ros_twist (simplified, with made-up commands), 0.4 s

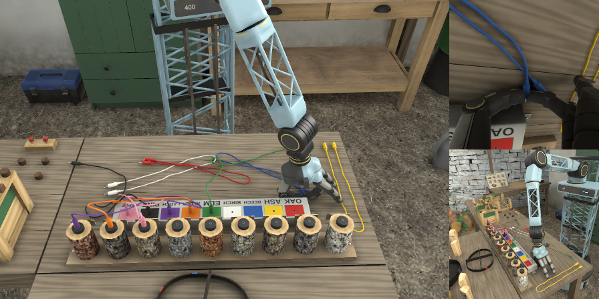R 733 149 807, 3 17 -98, 17 97 17, 5, tips 0 -11 158, 30 103 173, 0 17 159, -30 103 173. Camera 1418 -291 1751, -70 19 -69, 28 96 -1

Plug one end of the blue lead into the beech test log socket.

twist: {linear: {x: 0.000, y: -0.001, z: 0.138}, angular: {x: 0.00, y: 0.00, z: 0.00}}
gripper: {position: 0.000}
thumb: {thumb_x: 0.000, thumb_y: 0.000, thumb_z: 0.000}
index: {index_x: 0.000, index_y: -0.003, index_z: 0.001}
middle: {middle_x: 0.000, middle_y: 0.000, middle_z: 0.000}
ring: {ring_x: 0.000, ring_y: -0.002, ring_z: 0.001}
